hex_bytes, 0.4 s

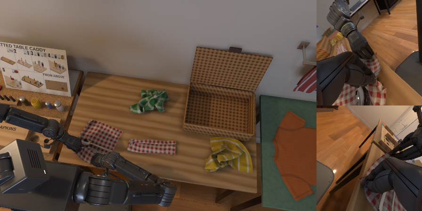R -314 1407 353, -6 100 3, -95 -7 30, 0, tips 11 38 104, 18 37 104, 3 40 106, -11 38 102, -24 40 92. L -427 1352 414, -3 99 -11, -95 0 30, 0, tips 11 -34 106, 16 -42 105, 4 -41 107, -11 -39 103, -23 -40 92. Base. Camera 1420, 1 89 45, 100 -1 0

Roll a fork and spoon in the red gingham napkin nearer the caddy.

7EF80A78C800800800FFF800800800800800800800800800800800800800800800800800800800800800FFF800800800800800800800800800800800800800800800800800800
